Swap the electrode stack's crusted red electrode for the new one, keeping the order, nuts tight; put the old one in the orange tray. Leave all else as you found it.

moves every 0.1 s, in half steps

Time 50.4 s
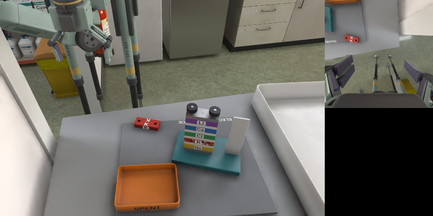C542 R446583390500600500400500501120e368557419

hold
E510507
E535524
E570548
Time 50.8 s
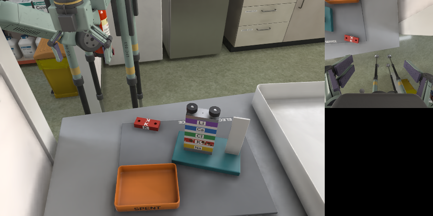C542 R446583390500600500400500501120e368557419

E601570
E619582
E616580
E594564
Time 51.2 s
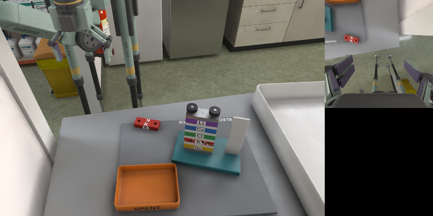C542 R446583390500600500400500501120e368557419

E559540
hold
hold
hold
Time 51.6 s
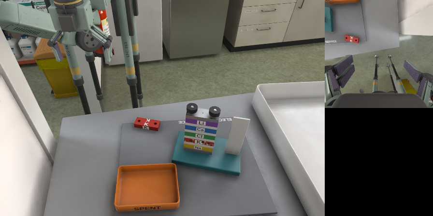C542 R446583390500600500400500501120e368557419

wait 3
E497499
E481494
E452483
E416471
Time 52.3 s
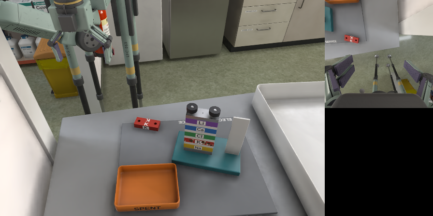C542 R446583390500600500400500501120e368557419

E385460
E365453
E361451
E371454
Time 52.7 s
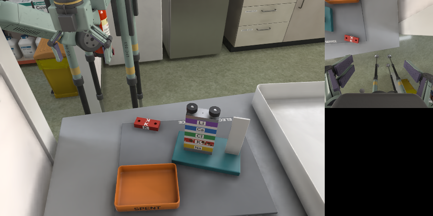C542 R446583390500600500400500501120e368557419

E395463
E431476
hold
hold
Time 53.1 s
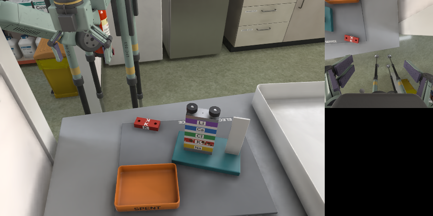C542 R446583390500600500400500501120e368557419

hold
hold
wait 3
B500502500
B499507500
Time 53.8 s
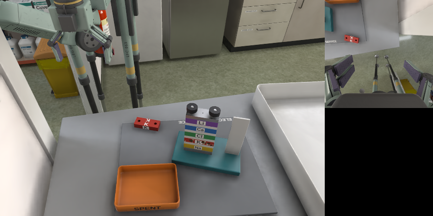C542 R446583390500600500400500501120e368557419

B498513500
B497519500
B496525500
B496530499
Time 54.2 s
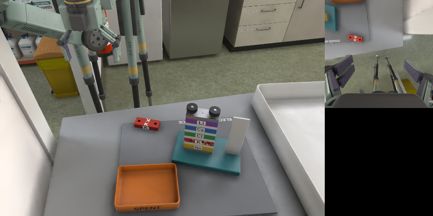C542 R453583391500600500400500501120e375557420

B495534499
B495537500
B494541500
B494544500
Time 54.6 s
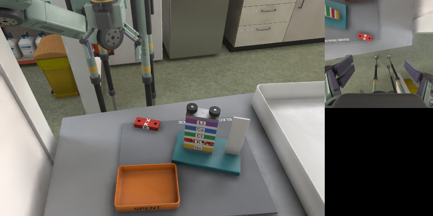C542 R465583393500600500400500501120e390557422

B494544499
B494545499
B493544499
B493542500
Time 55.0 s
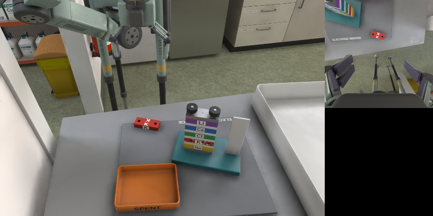C542 R486583395500600500400500501120e408557425

B494541500
B495538500
B495534500
B496530500
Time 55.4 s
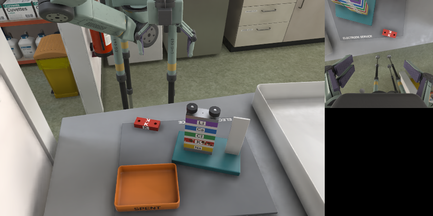C542 R502583397500600500400500501120e424557427

B497524499
B497519499
B498513500
B499507500
